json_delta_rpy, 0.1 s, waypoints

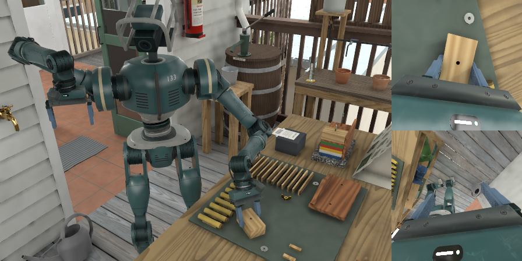R 351 -300 400, 0 0 -100, 0 -100 0, 110. L 548 267 37, 41 8 -91, 21 -98 0, 59. Base. Camera 1451 -75 920, -87 15 -47, 18 98 -3

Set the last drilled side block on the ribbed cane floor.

{"right": {"position": {"x": -0.1, "y": 0.1, "z": 0.6}}, "left": {"position": {"x": 0.0, "y": 0.0, "z": 30.0}, "rotation": {"roll": -0.1, "pitch": -0.1, "yaw": -0.2}, "grip": 0.44}, "base": {"forward": 0.4, "left": 0.3, "turn_left": 0.0}}
